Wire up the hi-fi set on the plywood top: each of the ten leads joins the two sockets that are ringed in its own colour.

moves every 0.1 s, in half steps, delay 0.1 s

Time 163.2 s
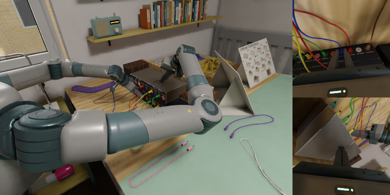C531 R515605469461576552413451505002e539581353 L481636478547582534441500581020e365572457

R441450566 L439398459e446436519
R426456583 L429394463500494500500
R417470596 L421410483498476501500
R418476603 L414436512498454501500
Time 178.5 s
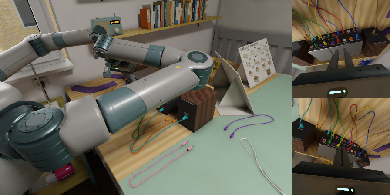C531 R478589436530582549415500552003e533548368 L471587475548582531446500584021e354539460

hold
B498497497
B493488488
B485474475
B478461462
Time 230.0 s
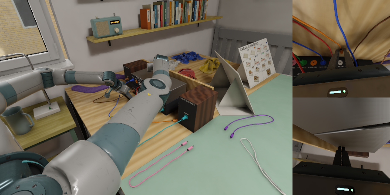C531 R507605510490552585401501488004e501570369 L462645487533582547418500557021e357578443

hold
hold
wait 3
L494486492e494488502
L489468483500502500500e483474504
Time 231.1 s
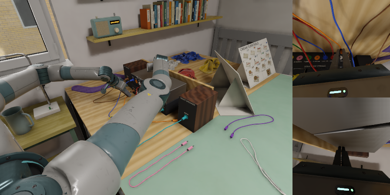C531 R507605510490552585401501488004e501570369 L461635485536581545422500562010e353573444

L519404533498542501500
L523418535500538500500
L526448531500526500500
L527474525
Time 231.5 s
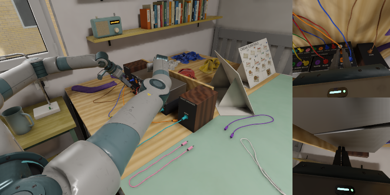C531 R507605510490552585401501488004e501570369 L463621490544582536436500577010e351565444

L521494517
L515502512
hold
hold
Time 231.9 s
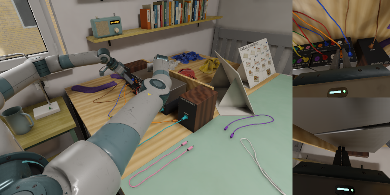C531 R507605510490552585401501488004e501570369 L466617493546582534441500581010e354564445

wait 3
L508502502500502500500
L516500502
L519500504e520494501
L518500505
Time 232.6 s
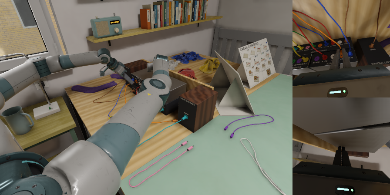C531 R507605510490552585401501488004e501570369 L467618494547582533442500581010e355564445

L516500509
L514502510
hold
hold
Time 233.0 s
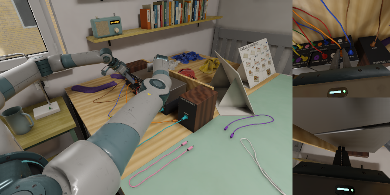C531 R507605510490552585401501488004e501570369 L470618495546582533442500581010e358563445

hold
hold
L510502508
L515502512
L523502516
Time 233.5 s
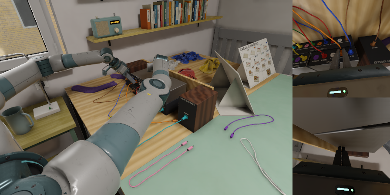C531 R507605510490553585401501488004e501570370 L470618495546582533442500581010e359563445

L523502516
L519502514
hold
L506502506
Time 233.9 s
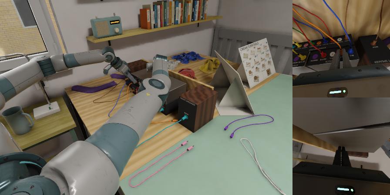C531 R507605510490553585401501488004e500570370 L472618496545583532442500581010e362563445

L496502498503500498500
L495502496
hold
hold
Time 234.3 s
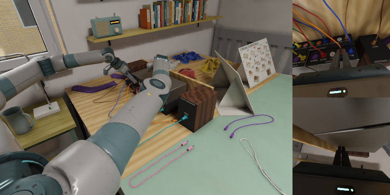C531 R507605510490552585401501488003e500570370 L472618496546582533442500581010e361563445

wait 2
L500500500500500500500
hold
L500500500
hold
L500500500500500500510
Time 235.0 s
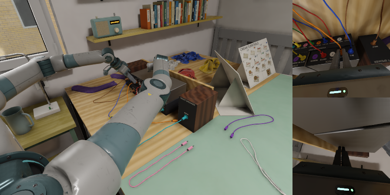C531 R507605510490552585401501488004e501570369 L472618496547582534442500581010e360564445

hold
hold
hold
R498536489 L496498498498500501500
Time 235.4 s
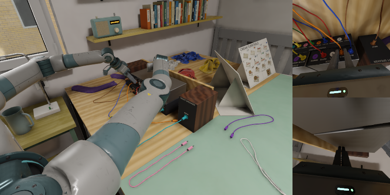C531 R507605510490552585401501488004e501570369 L471617496547582534442500581020e360564445

R498518489 L486482490
R497498485 L482468476498502501500
R500474471 L487462456501508497500
R503450457 L497462435502512496500
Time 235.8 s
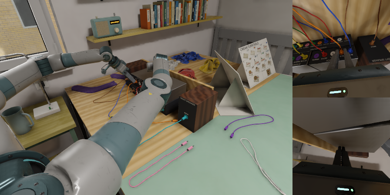C531 R507605510490555583401501488003e501569369 L469615494547582533442500582020e358562445

R505428436 L512468413503516493500
R509422412 L529478392504522492500
R514432395498500501500e616476422 L541494378503526491500e494510499
R521448380496502501500 L552506369502530489500e507516500
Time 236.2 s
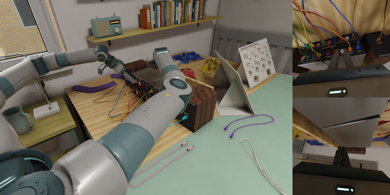C531 R508596502491556583401501488003e517567361 L471610483552580531449500586020e352561445

R528466373492504503500 L554508365502532489500e507518500
R533482365491506501500 L556506361504532488500e517520501
R536494363489508502500 L554504361504532488500
R538498362489508502500 L555504360504532488500
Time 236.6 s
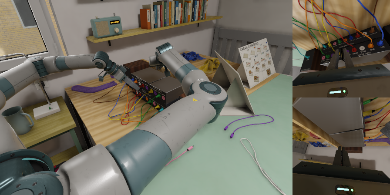C531 R513589479494558581400501492003e537563345 L480611458563575521467501594020e353563445

R540500362489508502500 L554504361504532488500
R539500363488508501500 L554506361503532486500
R539500363487508502500e558492403 L556510371502530489500
R540498365487510502500e553486402 L561522397502524492500
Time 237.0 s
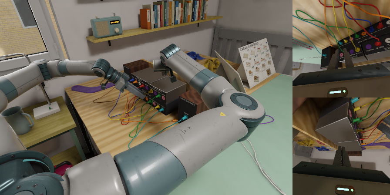C531 R519589456498563578400500497003e550563328 L490612435571570511485501599020e358568445

R540498365488510503500e549486397 L559530429503518493500
R539500363488510501500 L548534461
R539502363488508501500 L532526486
R537500365488508501500 L518516498
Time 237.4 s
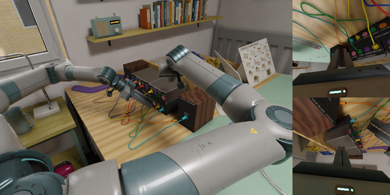C531 R526589434502568574400499503003e559560310 L499617423574567504495500600020e367573444

R537500365488508501500 L507508500
R537498365488510501500
R539500363487510502500
R539500363488510503500e514486385
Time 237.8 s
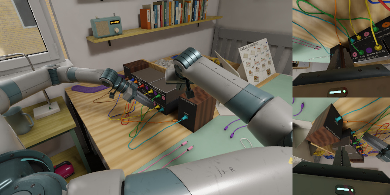C531 R533589411506572570400499509003e564559292 L501619423574567504495500600020e369575443

R539498363488508503500
R537498365488508501500
R537498365488508501500
R537498365488510501500
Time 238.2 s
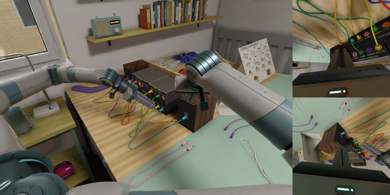C531 R540589388508576565401499514003e566557271 L501619423574567504495500600020e369575443

R537498365488510501500
R537498365488510501500
R536508377488508501518
R536528406489508502500
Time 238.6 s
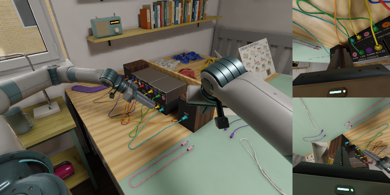C531 R546589365512580559402500520003e564556250 L501619423574567504495500600020e369575443

R530548444491506501500
R523556484
R513546508
R503526512
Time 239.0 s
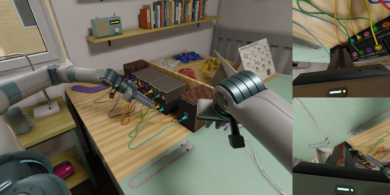C531 R552597356513582556403500523021e561558238 L501619423574567504495500600020e369575443

hold
R496500501
hold
hold
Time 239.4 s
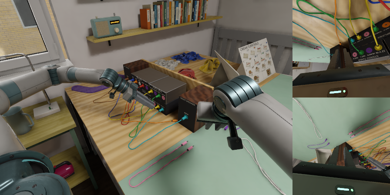C531 R552599358513582555403500523021e561559239 L501619423574567504495500600020e369575443

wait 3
L496496498
hold
L496496498
hold
hold
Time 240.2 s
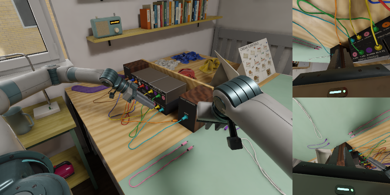C531 R552599358513582555403500523021e561559239 L501619423574567504495500600020e369575443

L509508499498498501500
L523520499499498503500
L542538498499498506500
L557550498500496507500
L565560497500496507500
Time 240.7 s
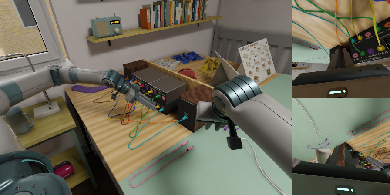C531 R552599358513582555403500523021e561559239 L504621423573568504494500600020e373576443

L568562498500496507500e584524478
L568562498500496507500e584522475
L567558499500496507500e585518472
L563556497500496507500
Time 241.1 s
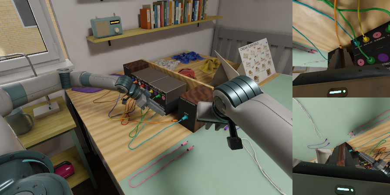C531 R552599358513582555403500523021e561559239 L515631423570571505492500600020e387580439

L557552498501496504500
L546544500499496503500
L536538503
L523524502
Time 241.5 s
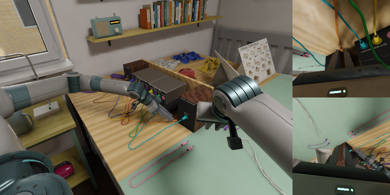C531 R552599358513582555403500523021e561559239 L526641422567574507490500599020e398584434

L513516501
hold
hold
hold
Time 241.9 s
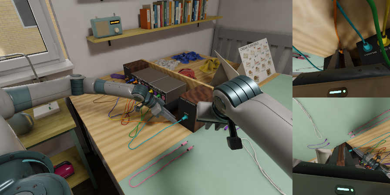C531 R552599358513582555403500523021e561559239 L530645423566574507489500599020e402586432

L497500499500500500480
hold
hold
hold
